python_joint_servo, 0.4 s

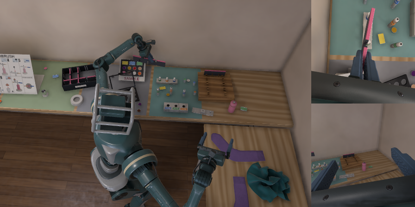R joints 30 77 33 113 -70 67 -14, 386 -356 1344, 82 57 -7, 57 -79 24, 110. L joints 81 75 -62 75 -77 86 -42, 509 479 1035, 36 -34 -87, -69 -72 0, 5. Torso joints 359. Base. Camera -127 -702 2424, 28 50 -82, 87 -50 -1
right.servo_j([0.527, 1.336, 0.576, 1.969, -1.225, 1.165, -0.241])
right.gripper.move(0.110)
left.servo_j([1.410, 1.310, -1.085, 1.316, -1.340, 1.502, -0.741])
left.gripper.move(0.005)
torso.move(0.359)
base.move(0.000, 0.000, 0.000)

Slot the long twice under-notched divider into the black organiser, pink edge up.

right.servo_j([0.526, 1.332, 0.578, 1.967, -1.226, 1.168, -0.243])
left.servo_j([1.411, 1.307, -1.085, 1.317, -1.343, 1.503, -0.737])
left.gripper.move(0.000)
base.move(-0.107, 0.048, 0.223)
